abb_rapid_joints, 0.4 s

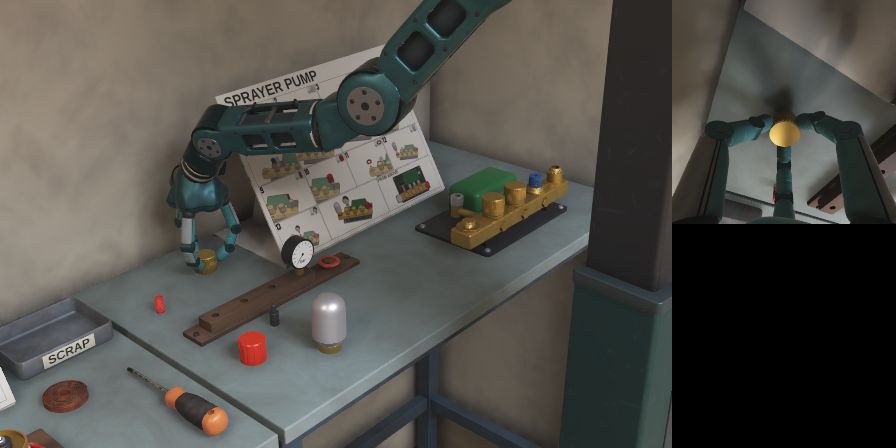R joints -25 32 48 -21 -44 -147, 572 199 26, 0 0 -100, -100 -4 0, 32, tips 0 -23 152, 21 12 152, -22 13 152. Torso joints 811. Base. Camera -556 896 707, 68 -59 -44, -67 -74 -3
MoveAbsJ [-25.1,32.4,47.7,-21.2,-44.3,-146.7], vmax, fine, tool0;
g_MoveTo 32.3;
Set_thumb [0.0,-23.5,151.9];
Set_index [21.4,12.4,151.8];
Set_middle [-21.8,12.6,151.8];
Set_torso [811.2];
Set_base [0.0,0.0,0.0];

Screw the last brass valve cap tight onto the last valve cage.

MoveAbsJ [-29.0,27.9,60.8,-23.4,-54.9,-142.2], vmax, fine, tool0;
g_MoveTo 17.3;
Set_thumb [0.0,-9.2,145.8];
Set_index [4.4,3.0,143.5];
Set_middle [-4.8,3.2,143.5];
Set_base [-0.1,0.0,0.0];
